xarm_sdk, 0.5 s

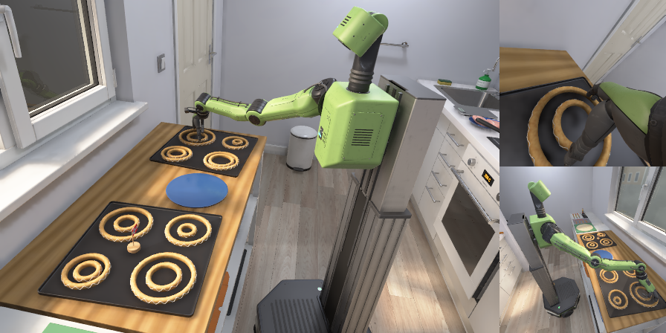R 548 -644 31, -1 4 -100, 21 -98 -5, 96, tips 15 -13 123, 21 121 115, 4 121 117, -12 53 113. Base. Camera 476 951 758, -11 -86 -49, -99 9 7
arm.set_servo_cartesian([547.7, -643.9, 31.4, -177.4, 0.2, 11.9])
arm.set_gripper_position(850)
arm.move_thumb(15.0, -13.0, 122.7)
arm.move_index(21.0, 120.6, 115.2)
arm.move_middle(4.0, 121.0, 116.5)
arm.move_ring(-12.3, 53.5, 113.1)
base.move(0.0, 0.0, 0.0)

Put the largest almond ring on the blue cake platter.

arm.set_servo_cartesian([547.3, -643.1, 13.0, -177.1, 0.2, 13.4])
arm.move_thumb(14.9, -13.3, 123.4)
arm.move_index(21.0, 120.4, 114.4)
arm.move_middle(3.8, 120.6, 116.2)
arm.move_ring(-11.4, 44.1, 107.5)
